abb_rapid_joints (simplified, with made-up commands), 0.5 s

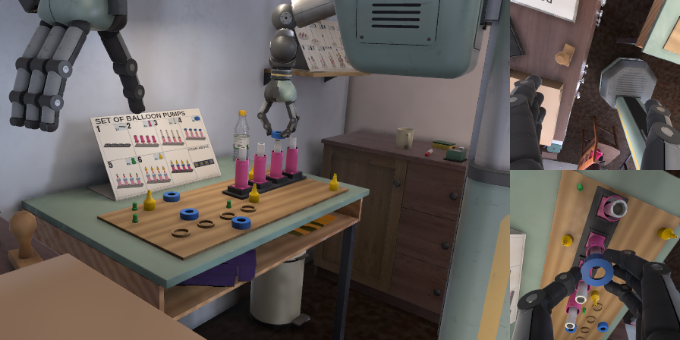R joints 106 69 -126 100 -68 2 -73, 466 -457 167, 0 0 -100, -98 -22 0, 36, tips 0 -25 145, 23 19 145, 0 29 147, -23 19 145. L joints 156 74 -146 141 -84 16 -120, 333 353 323, 0 0 -100, 0 -100 0, 126, tips 0 76 145, 23 -74 147, 0 -74 147, -23 -74 147. Torso joints 713. Base. Camera -74 724 398, 44 -86 -26, -88 -47 5
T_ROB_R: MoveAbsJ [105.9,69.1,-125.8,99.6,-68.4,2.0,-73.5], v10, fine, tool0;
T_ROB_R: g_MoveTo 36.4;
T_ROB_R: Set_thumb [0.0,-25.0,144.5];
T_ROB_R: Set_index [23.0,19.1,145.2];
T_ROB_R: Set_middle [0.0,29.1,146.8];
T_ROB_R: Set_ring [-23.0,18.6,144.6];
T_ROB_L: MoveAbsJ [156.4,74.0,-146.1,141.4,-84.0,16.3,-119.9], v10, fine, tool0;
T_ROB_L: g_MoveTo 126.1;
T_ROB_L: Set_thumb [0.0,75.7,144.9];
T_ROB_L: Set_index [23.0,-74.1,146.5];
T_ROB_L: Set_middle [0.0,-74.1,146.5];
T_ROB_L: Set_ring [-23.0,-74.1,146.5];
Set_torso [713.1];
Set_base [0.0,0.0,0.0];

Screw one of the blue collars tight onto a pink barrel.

T_ROB_R: MoveAbsJ [103.6,68.2,-126.0,98.4,-66.2,1.5,-73.7], v40, fine, tool0;
T_ROB_R: g_MoveTo 21.8;
T_ROB_R: Set_thumb [0.0,-14.5,141.6];
T_ROB_R: Set_index [23.0,17.7,144.9];
T_ROB_R: Set_middle [0.0,13.1,142.8];
T_ROB_R: Set_ring [-23.0,18.3,144.9];
